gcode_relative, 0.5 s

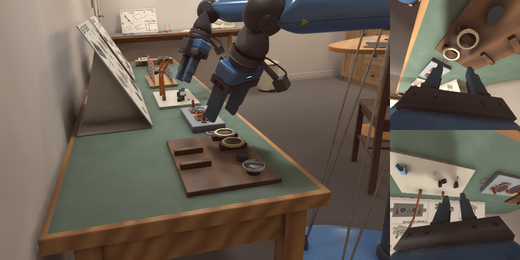R 520 -327 83, 45 21 -86, -42 91 0, 26. L 513 49 81, 24 -41 -88, 87 50 0, 54. Base. Camera 723 731 302, -20 -92 -35, -97 23 -4

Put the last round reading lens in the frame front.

T2 G91 G1 X-3.1 Y111.4 Z-2.5
